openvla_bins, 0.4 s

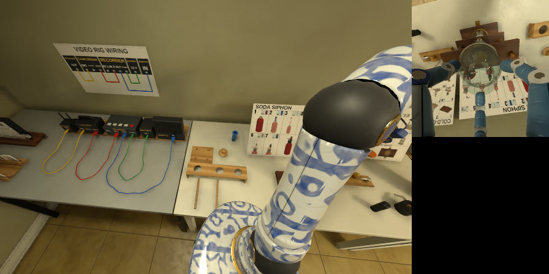R 471 -2 504, 0 63 78, -69 -56 46, 68, tips 0 -42 146, 36 21 146, -36 21 147. Base. Camera 1602, 0 -64 -77

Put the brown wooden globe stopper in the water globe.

125 110 107 128 128 128 122 128 128 128 128 128 128 128 128 128 128 128 128
